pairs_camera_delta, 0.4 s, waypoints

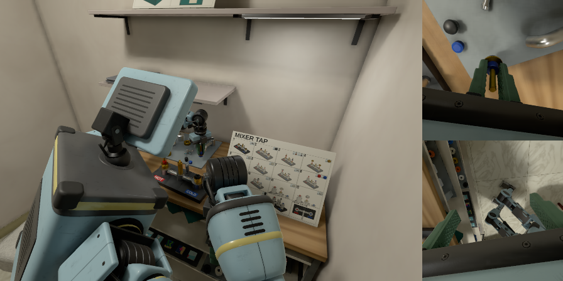R 27 247 508, -2 86 51, -30 48 -83, 110. L -58 63 1114, -1 86 51, 85 -26 46, 17. Base. Camera 687, 1 -86 -51

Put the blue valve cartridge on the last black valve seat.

R: position x=+0 y=+0 z=+0 | L: position x=-4 y=+34 z=-154 rotation rx=+0.0 ry=+0.1 rz=+0.1 grip=-7
